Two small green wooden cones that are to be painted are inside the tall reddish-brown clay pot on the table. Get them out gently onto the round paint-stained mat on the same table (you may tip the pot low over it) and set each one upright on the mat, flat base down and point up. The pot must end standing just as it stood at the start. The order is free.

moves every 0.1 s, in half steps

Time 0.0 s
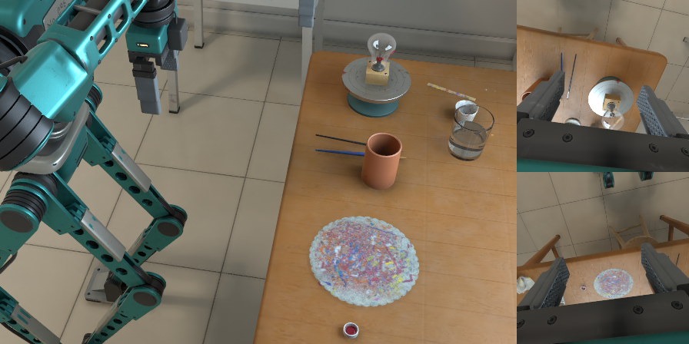C547 R467675457500600500517500598094e434633393 L530697543500600500517500599094e484653599

hold
R515504506499500497500
R536508517499500491500
R562514527497498486500
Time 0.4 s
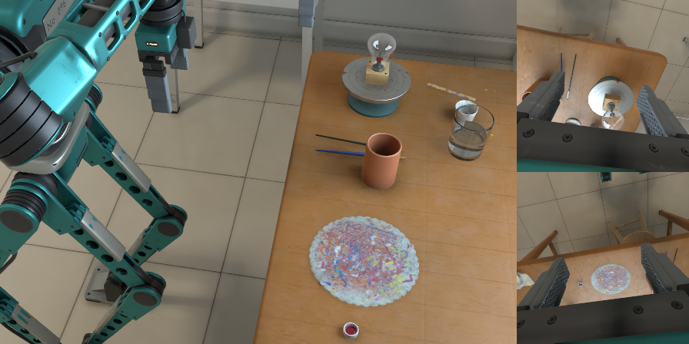C547 R473676460505600499517500599094e436633394 L530697543500600500517500599094e484653599

R583518535497498481500
R593520542497498480500e547492545
R595522542498498478500e544492546
R597524543497498475500
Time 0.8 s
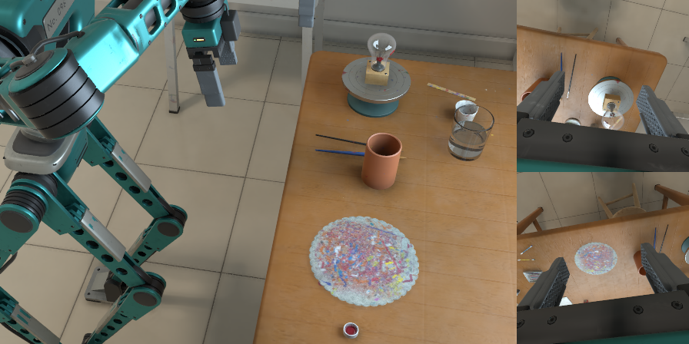C547 R493681468520598497515500599094e447632404 L530697543500600500517500599094e484653599

R598526541497498475500
R596528541496500477500
R596528541496500477500
R594532540497498475500
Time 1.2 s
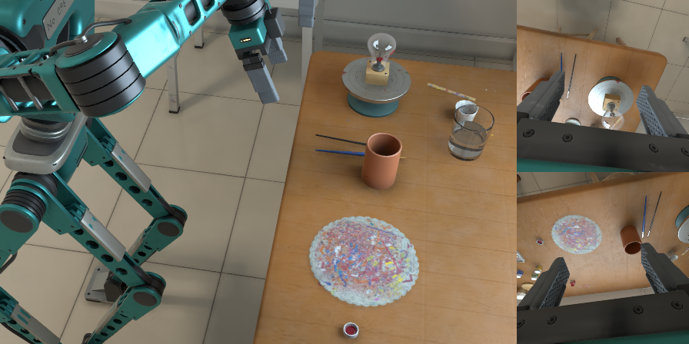C547 R514687477536593494515501599094e458634415 L530697543500600500517500599094e484653599

R594536540499498476500e536516551
R590540538498498478500
R588546538496498477500
R582552533497498475500
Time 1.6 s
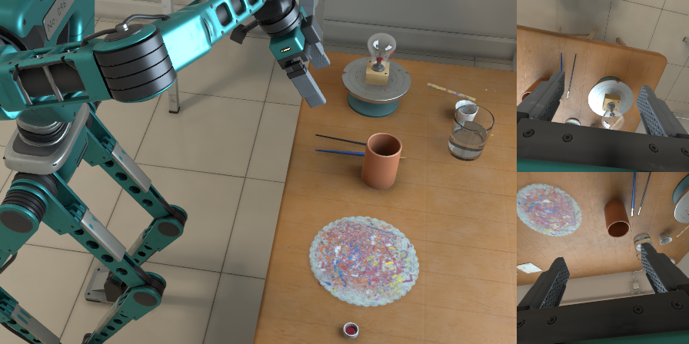C547 R534697486551586493513501599094e466639427 L530697543500600500517500599094e484653599

R574556530498498478500
R564560523500498478500
R555564520499498480500
R542566515499498482500
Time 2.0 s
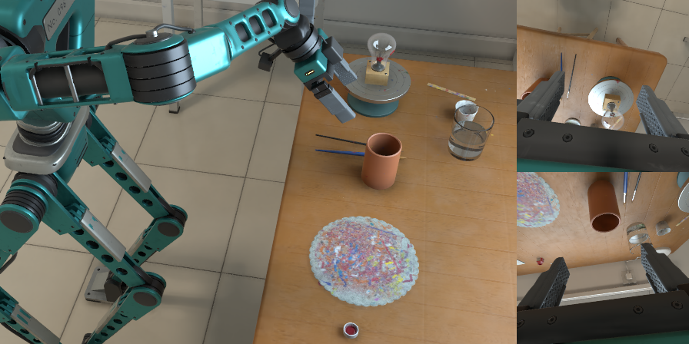C547 R547711491563577492512500599094e472648435 L530697543500600500517500599094e484653599

R533564509499498482500
R524560505499500487500
R512552503
R506534500
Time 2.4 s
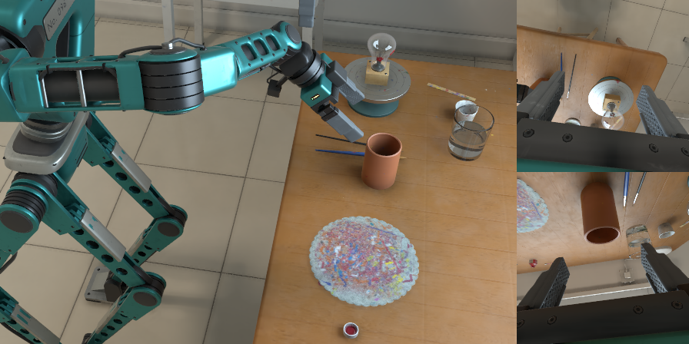C547 R552723492569572492512500599094e474656440 L530697543500600500517500599094e484653599

R503514499
R500502500
hold
hold
R504510500500500496500
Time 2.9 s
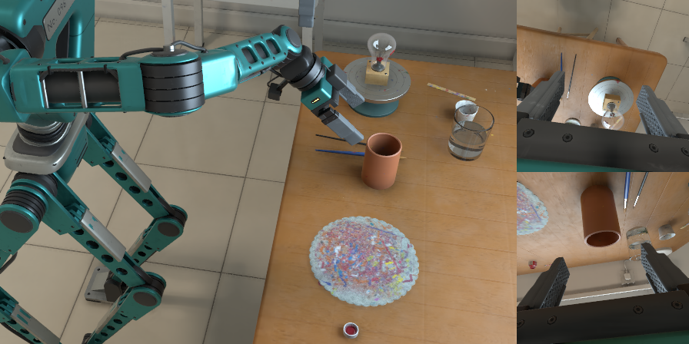C547 R552724492569572492512500599094e475658440 L530697543500600500517500599094e484653599

R512528498498500488500
R518548499497500480500
R522562498498500473500
R527564498498500473500
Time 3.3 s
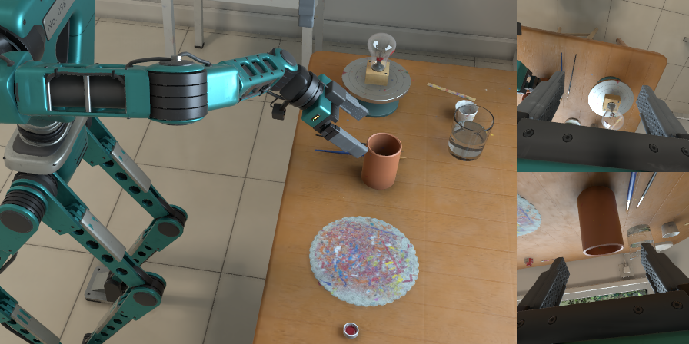C547 R556734491578561491512500599094e476666443 L530697543500600500517500599094e484653599

R531556497498498473500
R532546496497498480500
R532538496497500486500
R532526496
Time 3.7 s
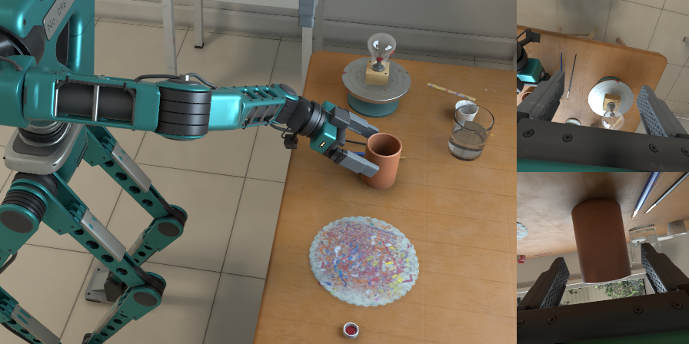C547 R563744490587548490512500599094e476678448 L530697543500600500517500599094e484653599

R527520498499500497500
R518512499501500498500
hold
hold
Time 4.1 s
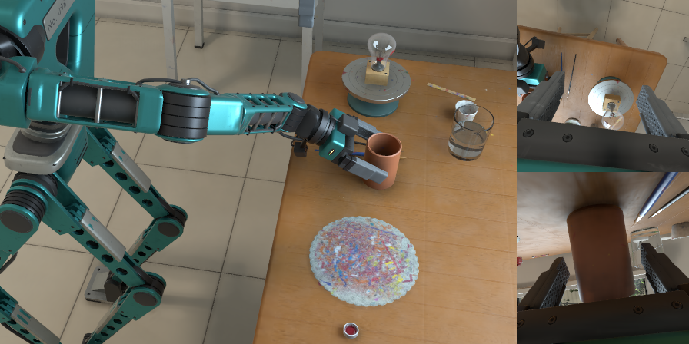C547 R567747490588547490512500599094e475682451 L530697543500600500517500599094e484653599

R500498500500500500463
hold
hold
hold
hold
